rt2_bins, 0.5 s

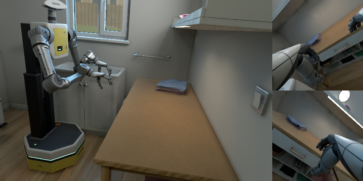R 539 -61 872, 50 0 -87, 87 1 50, 75, tips 11 5 134, 25 96 136, 7 96 136, -11 97 131. L 468 148 902, 25 3 -97, -96 -14 -26, 60, tips 12 -13 134, 25 -89 136, 7 -89 136, -11 -90 131. Base. Camera 959 -1497 1363, -11 94 -33, 99 14 8

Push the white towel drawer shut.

1 128 128 128 128 128 128 71 128 128 128 128 128 128 128 128 128 128 128 128 128 128 128 128 128 128 108 128 128 128 128 128 128 128 128 128 128 128 128 128 128 128
